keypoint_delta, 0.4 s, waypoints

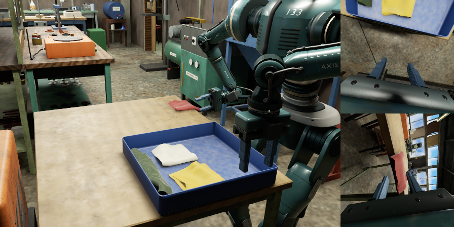R 147 519 1421, -91 17 -38, -16 -98 -7, 48. L 198 354 598, 0 100 -1, 93 1 38, 57. Base. Camera 518, 1 37 93, 100 -2 0

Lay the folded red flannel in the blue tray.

R473502490500496497502495498 B500500500
